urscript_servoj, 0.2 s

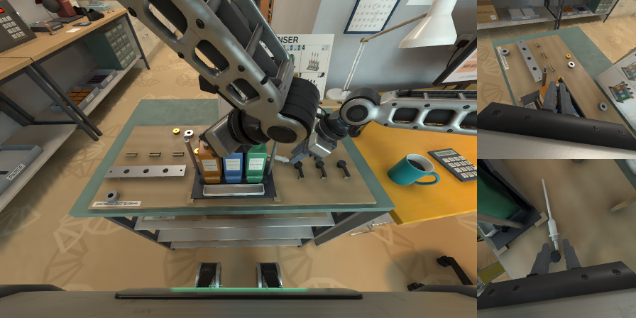R joints 95 57 -112 113 91 -52 -15, 428 -175 51, 14 34 -93, 93 -37 1, 26. L joints 133 -10 -123 111 102 -91 -24, 377 69 186, 47 62 -63, 80 -60 1, 5. Torso joints 389. Base. Head 0 52. Camera 115 0 435, 62 0 -79, 0 -100 0
servoj([1.6588, 0.9970, -1.9477, 1.9677, 1.5905, -0.9019, -0.2631]) # right
rq_move(195) # right
servoj([2.3134, -0.1787, -2.1397, 1.9380, 1.7766, -1.5839, -0.4130]) # left
rq_move(242) # left
set_torso([0.389])
set_base([0.000, 0.000, 0.0000])
set_head([0.0013, 0.9079])

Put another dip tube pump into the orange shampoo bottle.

servoj([1.6501, 0.9900, -1.9496, 1.9634, 1.5821, -0.8941, -0.2580]) # right
servoj([2.3174, -0.1809, -2.1332, 1.9368, 1.7825, -1.5878, -0.4130]) # left
rq_move(208) # left
set_base([0.000, 0.000, -0.0003])
set_head([0.0039, 0.9070])
